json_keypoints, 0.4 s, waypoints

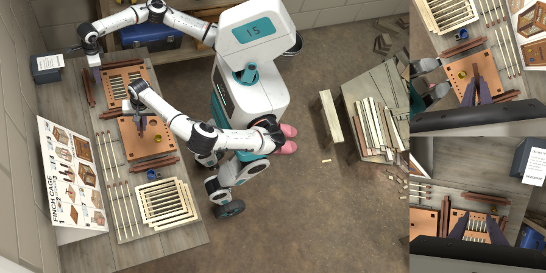R 587 -327 1008, 0 -1 -100, 1 -100 1, 50. L 465 -22 1017, 0 2 -100, 97 -22 -1, 11. Base. Camera 612 706 2328, -26 -41 -87, -94 32 12
{"right": {"points": [586.7, -326.0, 1128.1, 586.3, -291.8, 1007.8, 587.2, -361.8, 1008.3]}, "left": {"points": [465.6, -24.8, 1137.1, 480.5, -25.5, 1017.0, 450.1, -18.5, 1017.3]}, "base": [0.0, 0.0, 0.000]}

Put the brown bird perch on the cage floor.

{"right": {"points": [586.6, -326.2, 1128.0, 586.2, -291.8, 1007.8, 587.0, -361.8, 1008.2]}, "left": {"points": [468.7, -50.3, 1118.4, 478.6, -48.0, 998.4, 458.5, -47.8, 998.5]}, "base": [-0.2, -0.1, 0.000]}
